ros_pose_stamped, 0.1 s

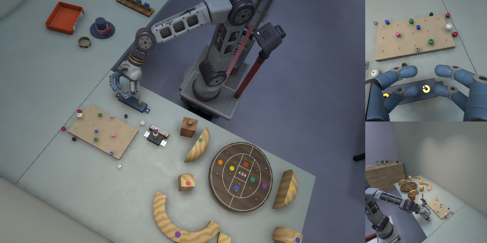R 721 -288 878, 64 -11 -76, -18 -98 0, 26, tips 18 -21 131, 18 21 131, -18 21 131, -18 -21 130. Base. Camera 1119 85 1781, -41 -8 -91, -45 89 12
pose: {position: {x: 0.7214, y: -0.2880, z: 0.8780}, orientation: {x: 0.934, y: -0.083, z: 0.346, w: 0.030}}
gripper: {position: 0.0260}
thumb: {thumb_x: 0.0184, thumb_y: -0.0207, thumb_z: 0.1306}
index: {index_x: 0.0184, index_y: 0.0213, index_z: 0.1308}
middle: {middle_x: -0.0184, middle_y: 0.0208, middle_z: 0.1308}
ring: {ring_x: -0.0184, ring_y: -0.0210, ring_z: 0.1304}
base: {forward: 0.0000, left: 0.0000, turn_left: 0.000}

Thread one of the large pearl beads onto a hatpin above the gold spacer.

pose: {position: {x: 0.7214, y: -0.2879, z: 0.9180}, orientation: {x: 0.934, y: -0.083, z: 0.346, w: 0.030}}
thumb: {thumb_x: 0.0184, thumb_y: -0.0206, thumb_z: 0.1306}
index: {index_x: 0.0184, index_y: 0.0217, index_z: 0.1310}
middle: {middle_x: -0.0184, middle_y: 0.0205, middle_z: 0.1304}
ring: {ring_x: -0.0184, ring_y: -0.0211, ring_z: 0.1303}
